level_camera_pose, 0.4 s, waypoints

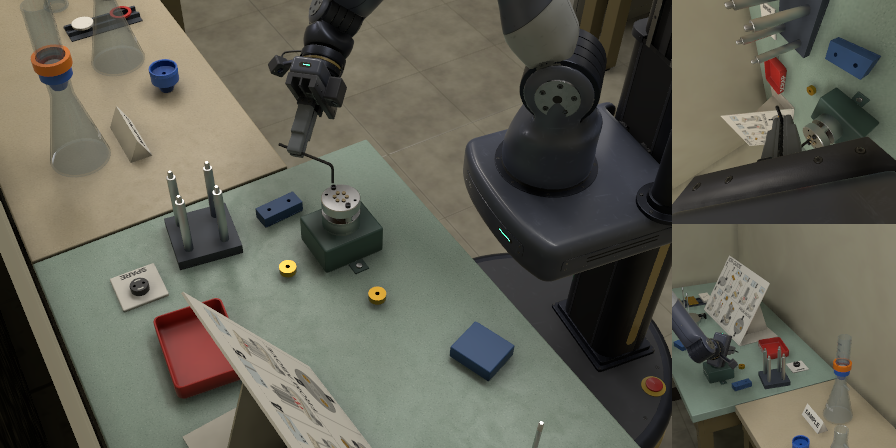R -74 858 993, -27 47 -84, 24 88 42, 3. Base. Camera 1009, -1 72 70, 100 2 0
R481714498473547416524588542003 B500500500

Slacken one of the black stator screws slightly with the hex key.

R482715498473547416526587541000
